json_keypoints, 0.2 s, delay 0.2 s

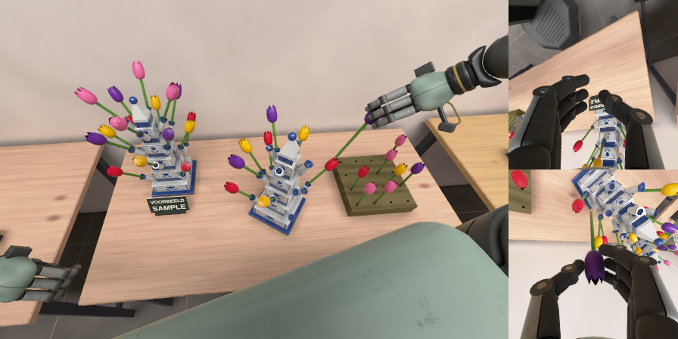R 428 -462 447, 41 46 -79, -28 88 38, 26, tips 0 -21 145, 23 17 146, 0 23 147, -23 18 146. L 349 364 275, 10 -25 -96, 71 70 -10, 14, tips 0 16 145, 23 -15 146, 0 -15 147, -23 -15 147. Base. Head -19 55. Camera 120 -24 832, 54 -18 -82, -32 -95 0
{"right": {"points": [378.8, -517.4, 541.0, 434.0, -482.0, 437.9, 421.2, -441.4, 455.2], "thumb": [0.0, -21.1, 144.9], "index": [23.0, 16.8, 145.8], "middle": [0.0, 22.6, 147.2], "ring": [-23.0, 18.2, 145.7]}, "left": {"points": [336.7, 393.2, 390.6, 360.6, 375.2, 273.2, 336.8, 351.8, 276.7], "thumb": [0.0, 16.5, 145.0], "index": [23.0, -14.6, 146.3], "middle": [0.0, -14.8, 146.6], "ring": [-23.0, -15.3, 146.7]}, "base": [0.0, 0.0, 0.000], "head": [-0.330, 0.967]}

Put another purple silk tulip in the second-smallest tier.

{"right": {"points": [387.4, -483.5, 538.8, 441.6, -432.5, 443.4, 432.8, -406.2, 457.5], "thumb": [0.0, -16.4, 143.7], "index": [23.0, 16.7, 145.8], "middle": [0.0, 15.5, 145.9], "ring": [-23.0, 18.6, 145.8]}, "left": {"points": [336.9, 393.5, 390.4, 361.0, 375.7, 273.0, 336.8, 352.0, 276.6], "thumb": [0.0, 16.8, 144.6], "index": [23.0, -14.8, 146.3], "middle": [0.0, -15.4, 146.4], "ring": [-23.0, -15.4, 146.7]}, "base": [0.1, 0.1, 0.000]}
